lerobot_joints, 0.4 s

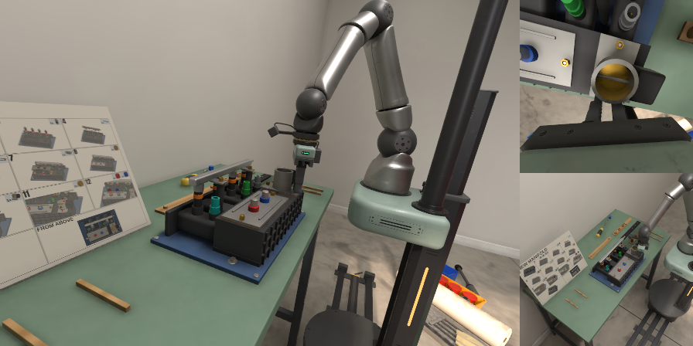R joints -16 20 40 129 -21 37 52, 280 293 104, 0 0 -100, 31 -95 0, 15. Torso joints 544. Base. Camera 136 960 311, 35 -90 -26, -91 -39 12
{"j1.pos": -15.6, "j2.pos": 19.9, "j3.pos": 39.6, "j4.pos": 128.8, "j5.pos": -20.9, "j6.pos": 37.5, "j7.pos": 52.2, "grip.pos": 14, "t1.pos": 544.3, "forward.pos": 0.0, "left.pos": 0.0, "turn_left.pos": 0.0}

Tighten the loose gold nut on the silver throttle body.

{"j1.pos": -12.4, "j2.pos": 20.8, "j3.pos": 43.3, "j4.pos": 128.8, "j5.pos": -23.2, "j6.pos": 38.0, "j7.pos": 39.4, "grip.pos": 0, "t1.pos": 544.1, "forward.pos": 0.1, "left.pos": 0.3, "turn_left.pos": 0.0}
